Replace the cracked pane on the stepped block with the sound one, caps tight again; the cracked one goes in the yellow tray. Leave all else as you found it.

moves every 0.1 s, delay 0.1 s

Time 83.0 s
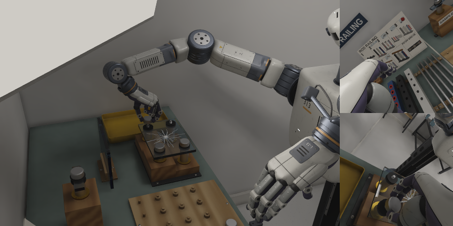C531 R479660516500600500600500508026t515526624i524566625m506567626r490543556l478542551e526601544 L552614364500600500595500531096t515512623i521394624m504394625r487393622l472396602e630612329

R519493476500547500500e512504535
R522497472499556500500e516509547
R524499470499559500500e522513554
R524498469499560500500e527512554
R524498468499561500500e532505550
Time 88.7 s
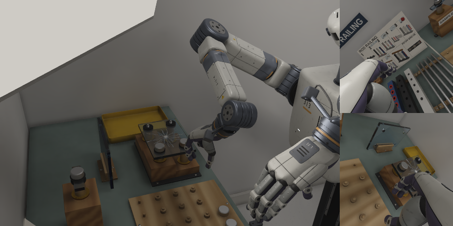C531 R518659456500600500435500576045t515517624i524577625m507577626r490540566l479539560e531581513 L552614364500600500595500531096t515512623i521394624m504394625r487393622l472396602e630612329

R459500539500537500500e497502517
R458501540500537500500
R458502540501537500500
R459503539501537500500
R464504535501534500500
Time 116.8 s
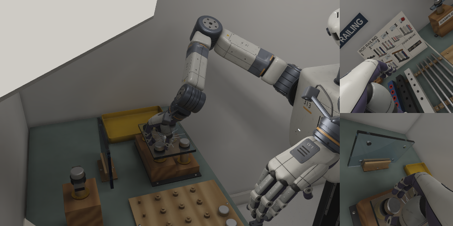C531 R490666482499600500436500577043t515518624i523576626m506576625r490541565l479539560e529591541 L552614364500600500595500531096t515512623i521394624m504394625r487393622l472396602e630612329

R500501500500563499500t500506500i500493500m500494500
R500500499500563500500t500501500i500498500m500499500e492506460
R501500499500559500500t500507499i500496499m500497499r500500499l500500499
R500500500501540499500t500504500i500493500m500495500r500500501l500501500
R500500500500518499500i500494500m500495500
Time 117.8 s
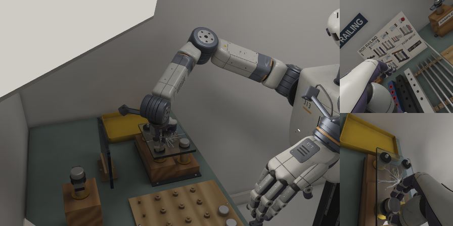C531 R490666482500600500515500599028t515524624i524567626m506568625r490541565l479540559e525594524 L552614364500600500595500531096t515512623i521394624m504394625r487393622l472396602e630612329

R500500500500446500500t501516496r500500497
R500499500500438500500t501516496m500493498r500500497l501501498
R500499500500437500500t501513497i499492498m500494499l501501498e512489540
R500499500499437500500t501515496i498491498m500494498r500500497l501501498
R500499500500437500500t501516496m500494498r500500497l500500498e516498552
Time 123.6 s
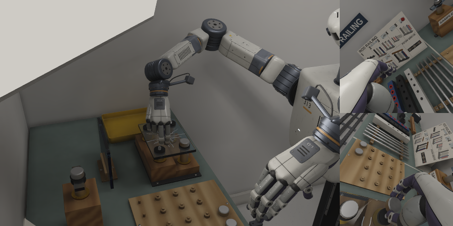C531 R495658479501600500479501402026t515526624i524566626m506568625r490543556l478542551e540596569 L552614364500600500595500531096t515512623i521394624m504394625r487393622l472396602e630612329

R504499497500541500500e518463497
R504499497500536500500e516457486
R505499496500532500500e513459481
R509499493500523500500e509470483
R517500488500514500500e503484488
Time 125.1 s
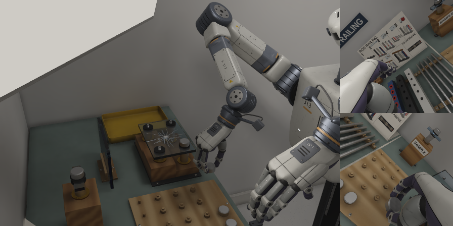C531 R533670451500600501411500455026t515526624i524566626m506568625r490543556l478542551e533579530 L552614364500600500595500531096t515512623i521394624m504394625r487393622l472396602e630612329

R509550494500511499500e482527455
R506541496499509500500
R505530497499506500500
R502522498500503500500
R501517500
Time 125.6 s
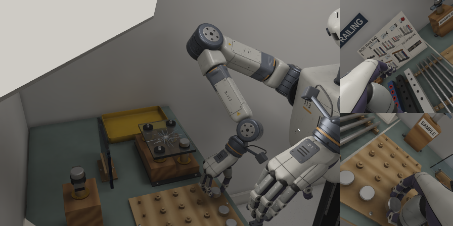C531 R536688449500600500406500467026t515526624i524566626m506568625r490543556l478542551e526591515 L552614364500600500595500531096t515512623i521394624m504394625r487393622l472396602e630612329

R500513500t501510498i499494499m500495499
Rt500502500i500499500m500499500
R500502500t500498500i500502500m500502500
Rt500497500i500504500m500504500
Rt500493500i500510500m500508500r500499501l500499501
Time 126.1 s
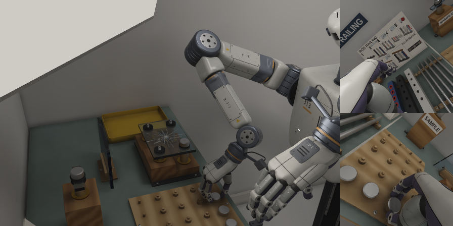C531 R536692449500600500405500467031t515523624i524569626m506570625r490543556l478542551e525594513 L552614364500600500595500531096t515512623i521394624m504394625r487393622l472396602e630612329

Rt500493500i499509500r500498504l500498504
Rt500496500i500505499l500499503
Rm500501499r500499507l501499505
Rl501499504
Rl501499504
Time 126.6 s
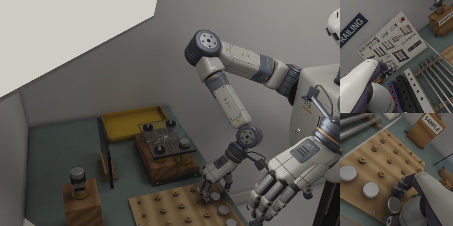C531 R536692449500600500405500467043t515518624i524576625m506576625r490540563l479540557e525593514 L552614364500600500595500531096t515512623i521394624m504394625r487393622l472396602e630612329

Rr500500502
Rr500500502l500500502
Rl500500501
hold
hold
hold
R500501500
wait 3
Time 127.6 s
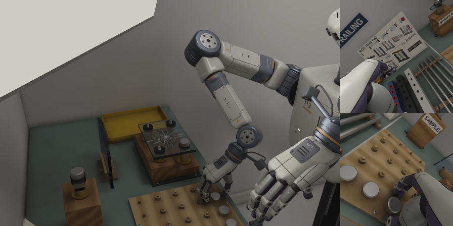C531 R536692449500600500405500467043t515518624i524576625m506576625r490541566l478539560e525594514 L552614364500600500595500531096t515512623i521394624m504394625r487393622l472396602e630612329

R500492500t500499500i500501500m500501500
R499482500500502500500e506484505
R498469502500509500500e510476506
R497461505500518500500e513472504
R495452508500529500500e516470503
R493449511500536500500e518469502
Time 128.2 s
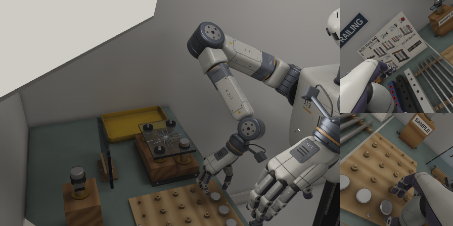C531 R535680450500600500402500482045t515517624i524577625m506577625r490541566l478539560e530583516 L552614364500600500595500531096t515512623i521394624m504394625r487393622l472396602e630612329

R489450518500543500500e517472505
R484456527500547500500e514478510
R478469537501548500500e509487516
R474481544501547500500e504495521
R471493548501544500500e500502525
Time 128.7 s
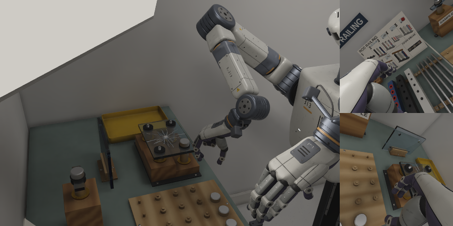C531 R527659464500600500419500558045t515517624i524577625m506577625r490541566l478539560e535574522 L552614364500600500595500531096t515512623i521394624m504394625r487393622l472396602e630612329

R470498550501542500500e498505528
R470502550501540500500e498508528
R472504547501538500500e498509526
R478507537500531500500
R485508525500522500500
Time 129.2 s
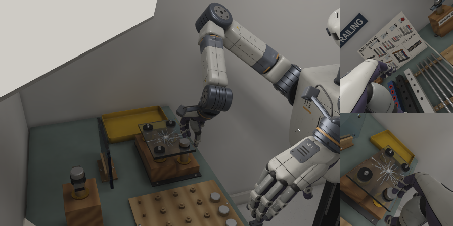C531 R514659485500600500466500594045t515517624i524577625m506577625r490541566l478539560e535578535 L552614364500600500595500531096t515512623i521394624m504394625r487393622l472396602e630612329

R493506513501512500500
hold
R500500500
hold
hold
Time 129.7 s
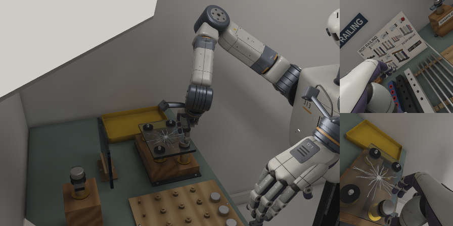C531 R512661490501600500481500598045t515517624i524577625m506577625r490541566l478539560e534579536 L552614364500600500595500531096t515512623i521394624m504394625r487393622l472396602e630612329

R500506499
R500512499499500501500
R500516499
R500515500
R500510500
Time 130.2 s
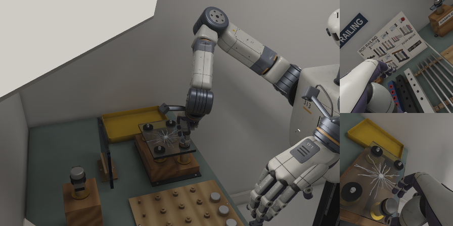C531 R512666489500600500481500598045t515517624i524577625m506577625r490541566l478539560e532582535 L552614364500600500595500531096t515512623i521394624m504394625r487393622l472396602e630612329

hold
hold
Rt500506500i500495500m500495500
Rt500512500i500489500m500489500
Ri500489500m500489500
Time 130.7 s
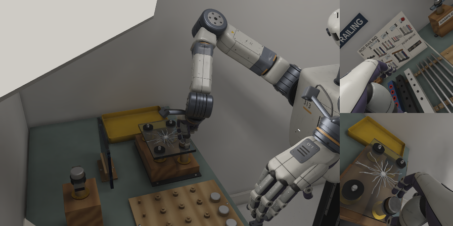C531 R512667489500600500480500598031t515524624i524570625m506570625r490541566l478539560e532582535 L552614364500600500595500531096t515512623i521394624m504394625r487393622l472396602e630612329

Rt500504499i499498500m500499500
Rt501511497i499497499m500496498r500500497l501500498
Rt502519494i498494498m499492497
R500500500500496500500t502521494i499491498m499491497r500500497l501500497
R500500501500477500500t502521494i499490498m499489497r500500497l501500497
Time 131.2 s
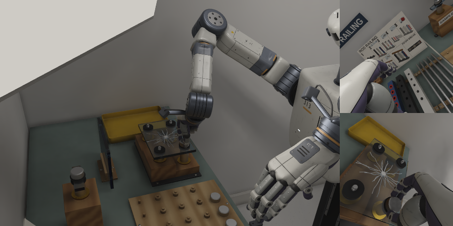C531 R512668489500600500479500598027t515527624i523568625m506569625r490540563l479539557e532582535 L552614364500600500595500531096t515512623i521394624m504394625r487393622l472396602e630612329

R500499501500455500500e509494521
R500499501500441500500t500520494r500500497l500500498e509504539
R500500500500438500500r500500497l500500498e507521554
R499500500500437500500l500500498
R499500500499437500500r500501497l500501498e519537571
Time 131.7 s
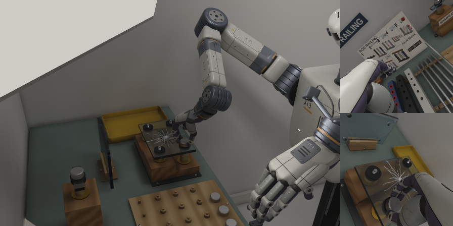C531 R512668489501600500411501546026t516526624i524567625m505568625r490540559l479539554e535587554 L552614364500600500595500531096t515512623i521394624m504394625r487393622l472396602e630612329

R500499500499437501500
R499500501499439501500
R499500501500443501500t499522494r500501499l500501499
R499500500500448500500
R498500500500452500500
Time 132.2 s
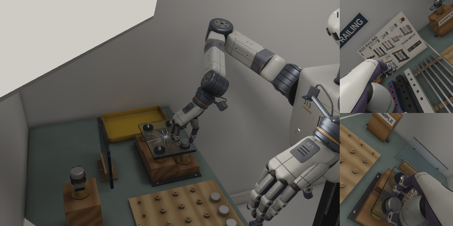C531 R512667489500600501416500445026t515526624i524566625m505568625r490542557l478541552e549603581 L552614364500600500595500531096t515512623i521394624m504394625r487393622l472396602e630612329

R498500500499455499500r499501499l500501499
R498500500499457499500
R497500500499458500500e502518506
R497500500499457500500e495522501
R497500500499457499500e488524495
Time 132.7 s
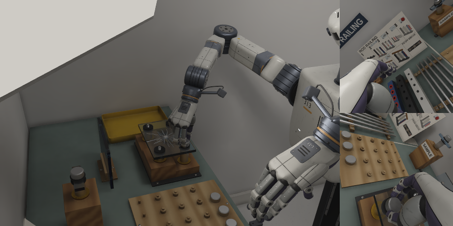C531 R512667489499600501466500406026t516526624i524567625m506568625r490542556l478542551e552611587 L552614364500600500595500531096t515512623i521394624m504394625r487393622l472396602e630612329

R497500499499453499500e482521489
R498500499500448499500t498522493
R498500499500442499500
R498500498500439499500
R498500498500438498500e462500455
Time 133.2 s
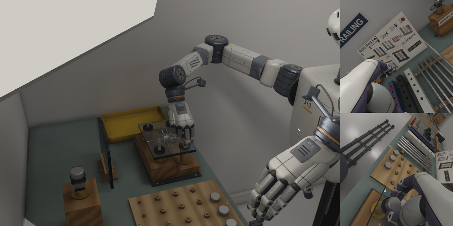C531 R512667490498600500550501414026t516527624i524567625m506568625r490542556l478542551e541617577 L552614364500600500595500531096t515512623i521394624m504394625r487393622l472396602e630612329

R498500498500437499500t497521493
R499500498500437499500e467493449
R499500497501436499500
R499499497501437499500e476491451
R500500497501436499500e482483454
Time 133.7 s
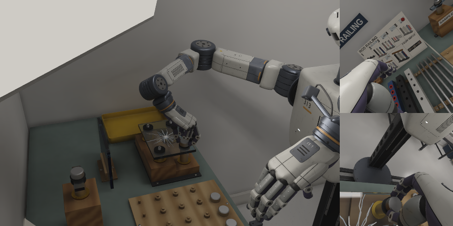C531 R511667490499600499600501499026t515527624i524567625m506569625r490542556l478542551e527615555 L552614364500600500595500531096t515512623i521394624m504394625r487393622l472396602e630612329

R500499497501437500500e490464458
R501499497501437500500e496456461
R501499498501446500500t499511497i499495499m500494498e500464471
R501500498501467500500t500501500i500499500m500499500
R501500499501497500500t500498500i500502500m500502500
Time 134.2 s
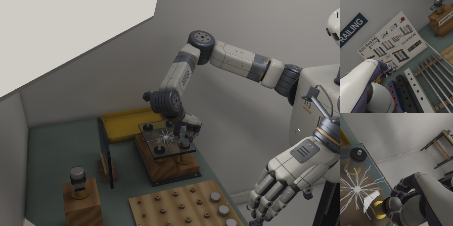C531 R511667489499600499563501578028t515526624i524568626m506569625r490542556l478542551e525601541 L552614364500600500595500531096t515512623i521394624m504394625r487393622l472396602e630612329

R501500499500529500500t500496500i500504500m500504500e501502506
R500500499500551499500t499492500i500507500m500507500r500499502l500499501
R500500500500561499500t500492500i500508500r500500504l501498503e507504526
R500500500500563499500t500495500i500504500m501503500r500499503l501498506
R500499500500563500500r500499506l500500504e515502539
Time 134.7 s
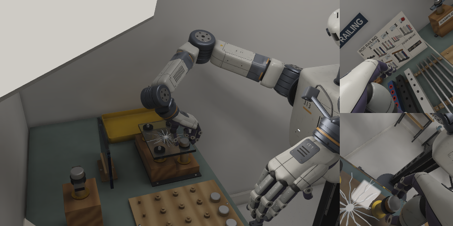C531 R511667489500600500599500515044t515518624i524577626m506576625r490542559l478540554e527603549 L552614364500600500595500530096t515512623i521394624m504394625r487393622l472396602e630612329

R501500500500563500500l500500502
R501500500499563500500r500499505l500500502
R500500501499563500500
R500499501499564500500
R500499501499562500500r500500501l501500502
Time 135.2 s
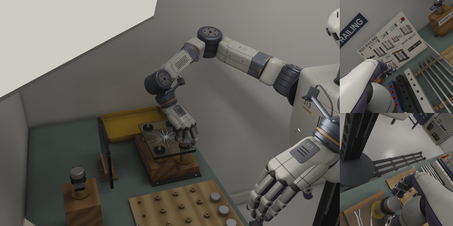C531 R511667489500600501562501421044t515518624i524576626m507576625r490540565l478540558e539606571 L552614364500600500595500531096t515512623i521394624m504394625r487393622l472396602e630612329

R501499500499559500500e534501537
R501499499499555501500
R501499499499549500500l500499501
R501500499499543500500e519493514
R501500499500540500500
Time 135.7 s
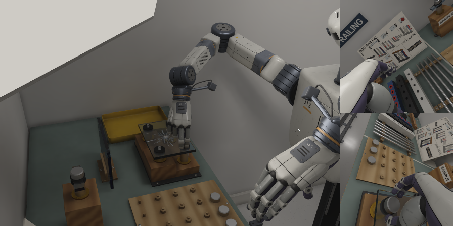C531 R511667489500600500480500402044t515518624i524576626m507576625r490540566l478539560e552605585 L552614364500600500595500531096t515512623i521394624m504394625r487393622l472396602e630612329

R501500499500539500500e507500505
R501500500500539500500e501510503
R500501501500540500500e495515500
R498500501500543500500e487512492
R498500500500549500500e478510485
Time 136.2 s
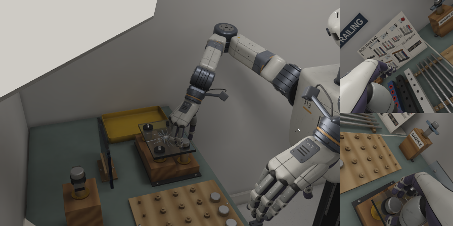C531 R512667490500600500424500434044t515518624i524576626m507576625r490540566l478539560e552608585 L552614364500600500595500531096t515512623i521394624m504394625r487393622l472396602e630612329

R499499499500554500500
R500500498500558500500
R499500498500561500500
R499500499500563500500e461480440
R500500500501563500500e467479438
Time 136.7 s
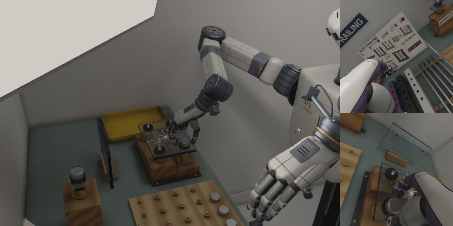C531 R512667489500600498403501524044t515518624i524576626m507576625r490540566l478539560e535604566 L552614364500600500595500531096t515512623i521394624m504394625r487393622l472396602e630612329

R500500500502563500500e475474438
R500500500502563499500t500509500i500490500m500490500e486464440
R500500500501564499500t500504500i500498500m500498500e494464447
R500499500501556500500t500502500i500497500m500498500e499470459
R500499500501534500500t500504500i500494500m500495500
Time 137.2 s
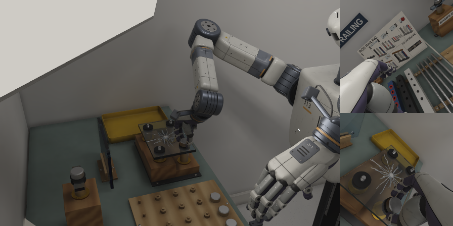C531 R512667489500600500469500595035t515522624i524572626m507572625r490540566l478539560e529590541 L552614364500600500595500531096t515512623i521394624m504394625r487393622l472396602e630612329

R500499501500513500500t500504500i500494500m500495500
Ri500494500m500498500
Rt500501500m500498499
R500500499500498500500t501510498i499494499m499495498r500500499l501501499
R500500499500481500500t501518495i498491497m499491497r500500497l501500497e504495506
